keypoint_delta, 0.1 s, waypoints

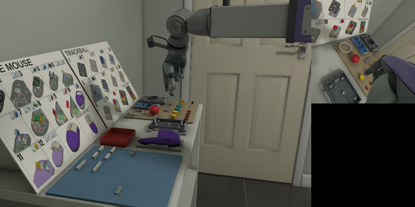R 46 230 917, 2 99 -15, -13 15 98, 50, tips 16 1 122, 15 95 121, 7 36 87, -9 31 78, -18 32 70. Base. Camera 371, 0 29 96, 100 -1 0

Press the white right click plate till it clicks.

R519500524507505511494497519t499500500i500500500m500500500r500500499l501500499 B500500500
